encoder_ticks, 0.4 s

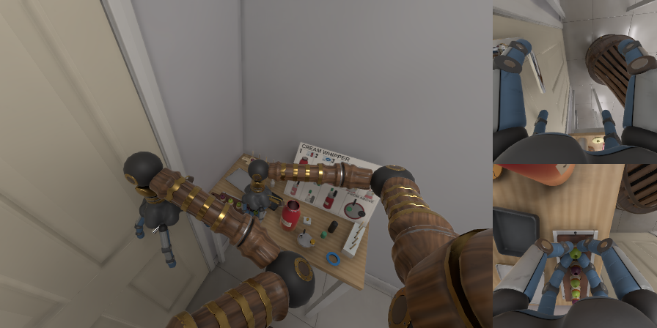R joints 46 71 -105 110 67 -84 -27, 595 -155 38, 0 0 -100, -8 100 0, 18, tips 0 -18 179, 19 0 179, 0 20 179, -19 0 179. L joints 105 -63 -98 137 -76 -115 33, 471 160 221, 0 0 -100, 0 -100 0, 195, tips 0 110 179, 110 0 179, 0 -110 179, -110 0 179. Torso joints 411. Base. Camera 118 -19 811, 72 -14 -68, -19 -98 0
2573,2858,859,3301,2809,1098,1741,18,0,-18,179,19,0,179,0,20,179,-19,0,179,3248,1331,929,3604,1182,743,2422,195,0,110,179,110,0,179,0,-110,179,-110,0,179,411,0,0,2048

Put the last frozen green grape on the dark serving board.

2573,2859,859,3301,2809,1098,1740,30,0,-26,178,26,0,178,0,27,179,-26,0,178,3248,1331,929,3604,1182,743,2422,195,0,110,179,110,0,179,0,-110,179,-110,0,179,411,0,0,2048
